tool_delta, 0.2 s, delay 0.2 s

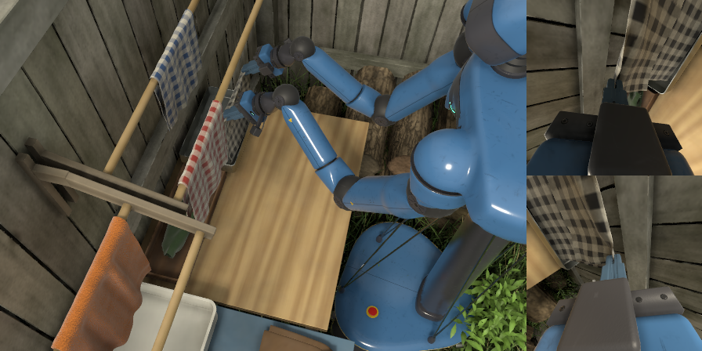R -109 1182 1150, -79 57 23, -55 -82 16, 2. L -163 1182 963, -79 57 22, 55 82 -16, 2. Base. Camera 1423, -4 85 53, 100 5 0

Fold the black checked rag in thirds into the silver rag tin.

R500500501500500500499 L500500501500500500499 B500500500
